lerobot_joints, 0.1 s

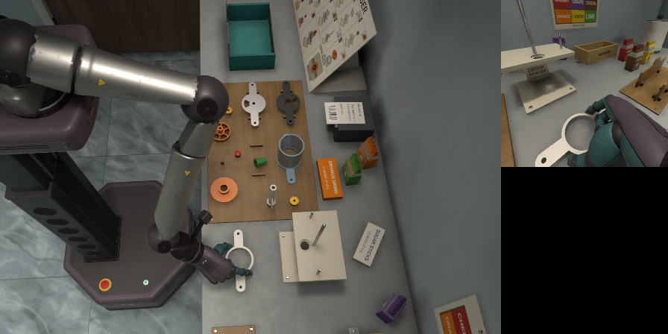R joints 5 111 -37 90 -4 -68 94, 438 -255 11, 48 31 -82, 56 -83 1, 49, tips 15 6 124, 15 96 127, 6 45 63, -10 42 56, -22 42 51. Torso joints 945. Base. Camera 437 -541 1163, 4 43 -90, 100 -6 1
{"j1.pos": 5.3, "j2.pos": 111.1, "j3.pos": -37.4, "j4.pos": 90.5, "j5.pos": -3.5, "j6.pos": -68.3, "j7.pos": 94.3, "grip.pos": 51, "thumb_x.pos": 15.2, "thumb_y.pos": 5.9, "thumb_z.pos": 124.5, "index_x.pos": 15.1, "index_y.pos": 95.6, "index_z.pos": 126.6, "middle_x.pos": 6.4, "middle_y.pos": 44.7, "middle_z.pos": 63.1, "ring_x.pos": -9.8, "ring_y.pos": 42.4, "ring_z.pos": 56.0, "little_x.pos": -22.0, "little_y.pos": 41.7, "little_z.pos": 50.7, "t1.pos": 945.2, "forward.pos": 0.0, "left.pos": 0.0, "turn_left.pos": 0.0}

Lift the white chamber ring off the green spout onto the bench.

{"j1.pos": 5.1, "j2.pos": 111.1, "j3.pos": -37.2, "j4.pos": 90.5, "j5.pos": -3.3, "j6.pos": -68.2, "j7.pos": 94.1, "grip.pos": 54, "thumb_x.pos": 14.6, "thumb_y.pos": 4.5, "thumb_z.pos": 124.4, "index_x.pos": 15.1, "index_y.pos": 96.8, "index_z.pos": 126.7, "middle_x.pos": 6.4, "middle_y.pos": 44.7, "middle_z.pos": 63.0, "ring_x.pos": -9.9, "ring_y.pos": 42.6, "ring_z.pos": 55.7, "little_x.pos": -21.7, "little_y.pos": 41.7, "little_z.pos": 50.6, "t1.pos": 945.2, "forward.pos": -0.2, "left.pos": -0.2, "turn_left.pos": 0.0}
